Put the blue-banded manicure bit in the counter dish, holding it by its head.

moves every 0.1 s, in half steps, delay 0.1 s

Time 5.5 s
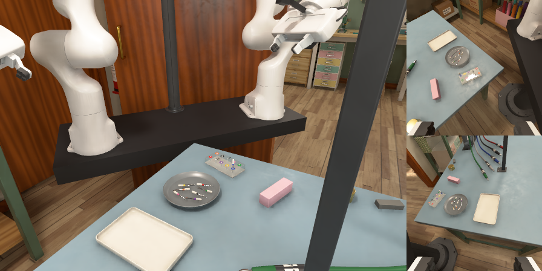C527 R418533359580559488472520406080e401453471 L551532429433567468467511594080e566456555

hold
L500502498500502498500
L501512494497506492500
L500528486492516481500e517490472
L499546478486530470500e530486452
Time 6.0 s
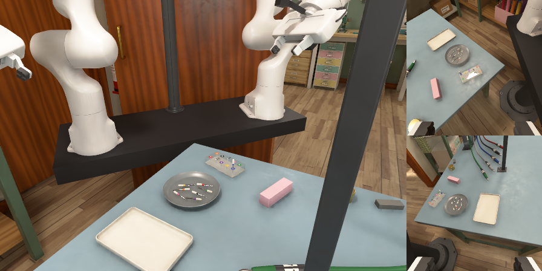C527 R418533359580559488472520406080e401453471 L551533428435570470471514595080e566456554

L498562466481542460500e529484430
L492574455475554449500e523484412
L483580448470566441500e513488398
L470584439466578438500e496496390
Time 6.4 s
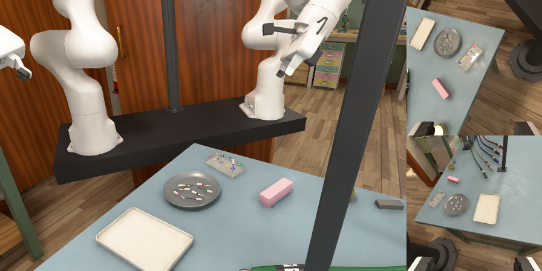C527 R418533359580559488472519406080e401453471 L550548420452585478515533593080e572453539

L455584435462588438500e477504386
L438580437460594441500e460512392
L424570445461596445500
L414562455463592450500
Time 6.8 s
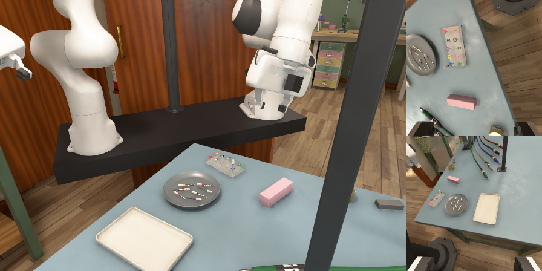C527 R419533359580559488472519406080e401453471 L539565406479595477583530547080e568453515

L411554465466584458500e435528436
L417544478472572467500e436526454
L432532491477556475500
L459520495486534486500
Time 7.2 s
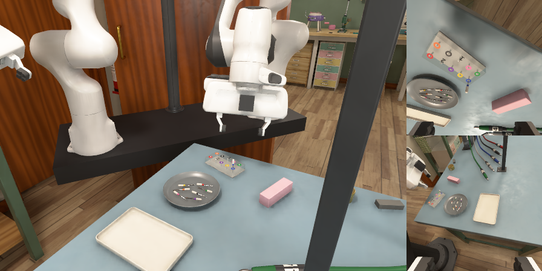C527 R418533359580559488472520406080e401453471 L521576399490593465599505485080e555459500

L482510498493514495500
hold
hold
hold
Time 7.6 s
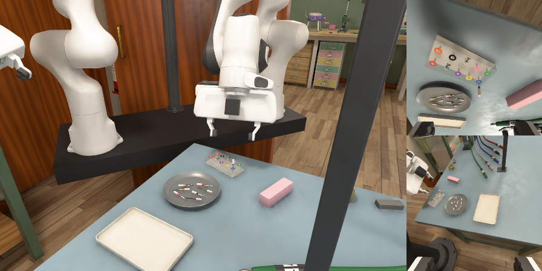C527 R418533359580559488472520406080e401453471 L517578399490592462597500474080e550461498

L503514496500500500479
L507530489500500500460
L506544483500500500460
L502548482500500500460
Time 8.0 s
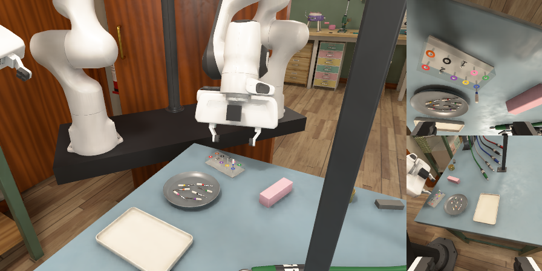C527 R418533359580559488472520406080e401453471 L518584397490592462597500474054e549464493

L500544484500500500464
L500534486
L499522492
L498514496
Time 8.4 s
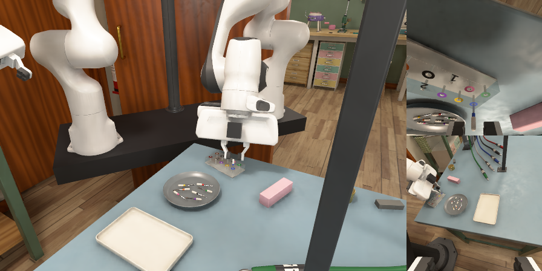C527 R418533359580559488472520406080e401453471 L518592394490592462597500474018e547469486

L498506498
hold
hold
L502498500500500500482
hold
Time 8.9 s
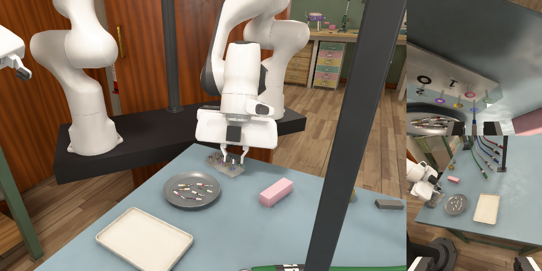C527 R418533359580559488472520406080e401453471 L518593393490592462597500474018e546469485

L500500500
hold
hold
hold
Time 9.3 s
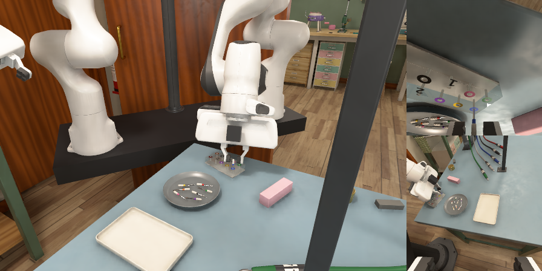C527 R418533359580559488472520406080e401453471 L518593393490592462597500474008e546469485

hold
hold
L500494500
L500488500
L500478500
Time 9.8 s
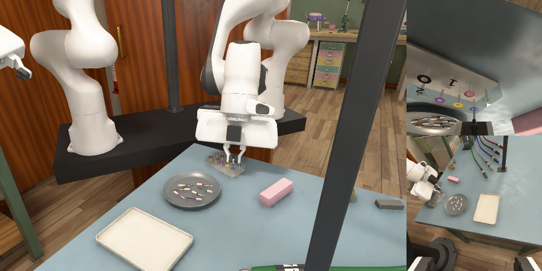C527 R418533359580559488472520406080e401453471 L518592393490592462597500474004e546469485

L498474500501504496500
L492476497504514487500
L485480494507520479500
L481486494507522475500
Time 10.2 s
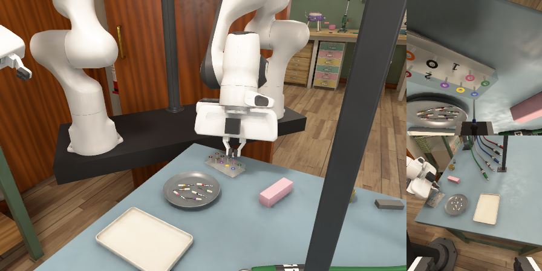C527 R418533359580559488472520406080e401453471 L517587393492593464595496469004e546466489

L477490493507524475500
L475496493509524477500
L477498493511524478500
L475498493511524478500
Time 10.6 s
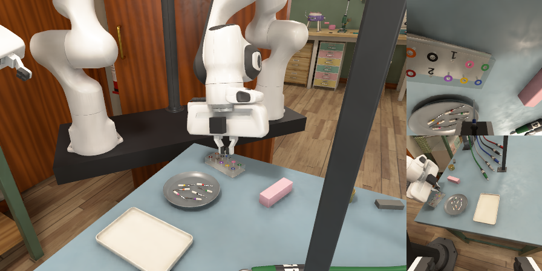C527 R418533359580559488472520406080e401453471 L512585391504595470586481452004e542467491

L475500491511524478500e475514495
L473502493511526478500
L473502493513526478500
L477502493514524480500
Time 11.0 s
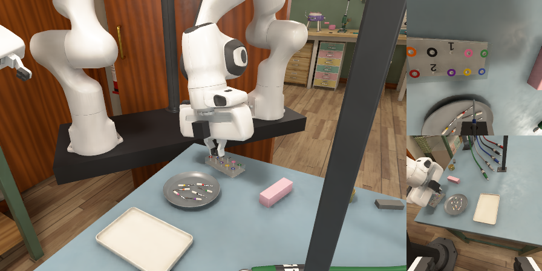C527 R418533359580559488472520406080e401453471 L507585390515596477570473434004e537470489

L475504493514524480500
L475504493516524480500
L475506491516522482500
L477506491516522482500
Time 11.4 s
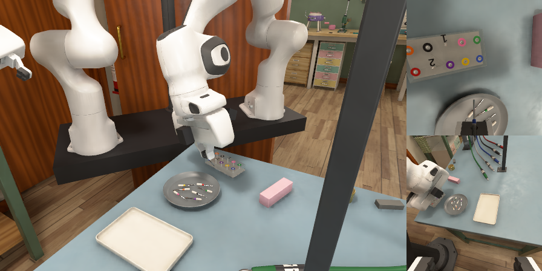C527 R418533359580559488472519406080e401453471 L501586388527595485552472419004e533475486

L477508493518524482500
L477508493518524484500
L477510493518522484500
L479512495518522484500
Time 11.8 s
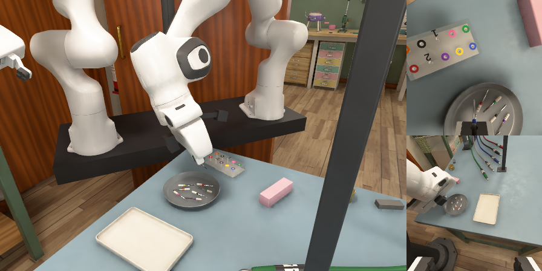C527 R418533359580559488472520406080e401453471 L496587386537592492532479408004e529482482

L481514496518520486500
L489512495513514488500
L496510497507508493500
L498506500504504498500
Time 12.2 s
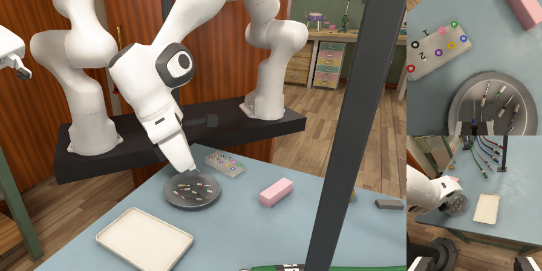C527 R418533359580559488472520406080e401453471 L492590385546589497516489402004e525489478

hold
hold
hold
L502508500505506495500
L502516500511512493500
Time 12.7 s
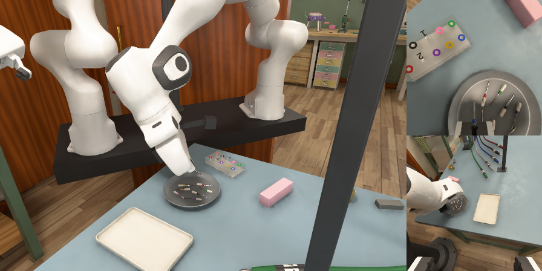C527 R418533359580559488472520406080e401453471 L492591385547588498514490402004e524490477

L502524500515514490500
L502522500513512492500
L498522500507506495500
L494516499
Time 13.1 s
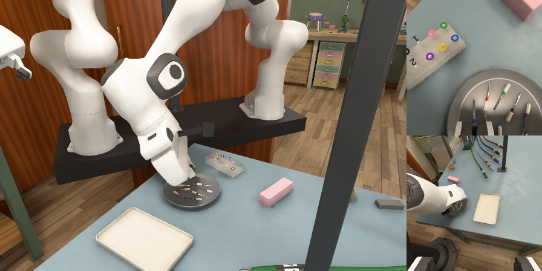C527 R418533359580559488472520406080e401453471 L493596385553585502504500400004e522497474

L494512501
L496510501500502500510
L498508500500502500506
hold
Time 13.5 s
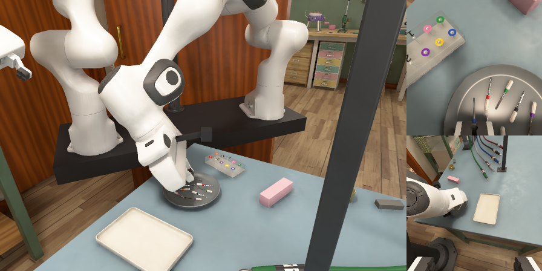C527 R418533359580559488472520406080e401453471 L492597385554584502504500400004e522498474

hold
hold
hold
L500498500
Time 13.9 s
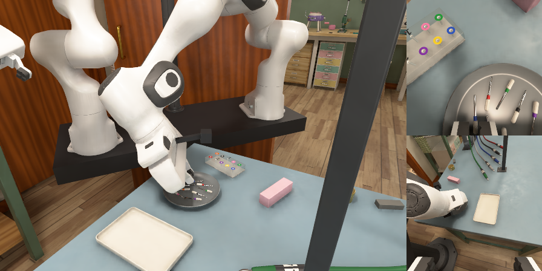C527 R418533359580559488472520406080e401453471 L492598385554584502503500400010e522499474

hold
hold
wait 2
L498490500
L498474500500500502540
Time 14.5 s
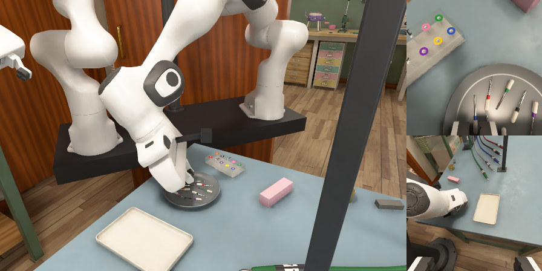C527 R418533359580559488472520406080e401453471 L492598385553585502503500400010e522498474

L492446501499500508540
L486422500498498516540
L478412499499498520540
L476418499501500522540
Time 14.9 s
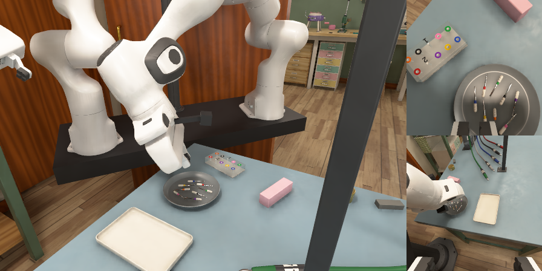C527 R418533359580559488472520406080e401453471 L488582385544590501504499400031e526488477

L480440499500500518540e514470514
L488460498500500512530
L492484501
hold
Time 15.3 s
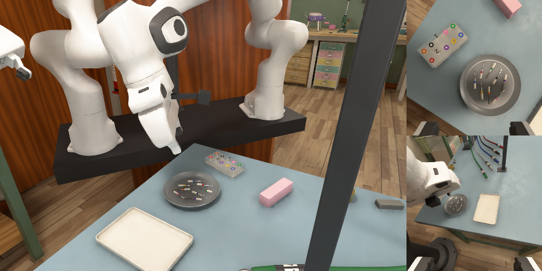C527 R418533359580559488472520406080e401453471 L485573385535594501503500400079e529484479

hold
hold
hold
hold
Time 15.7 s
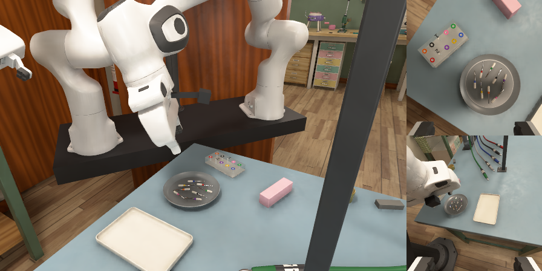C527 R418533359580559488472520406080e401453471 L485572385535594501503500400080e529484479

hold
hold
hold
hold
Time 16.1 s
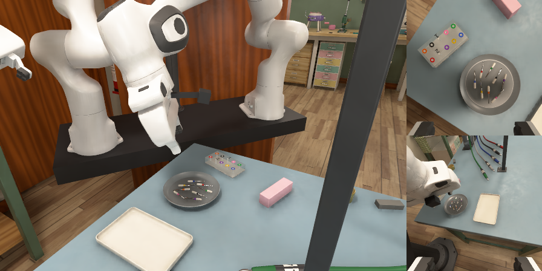C527 R418533359580559488472520406080e401453471 L485573385535593501503500400080e529484479

done
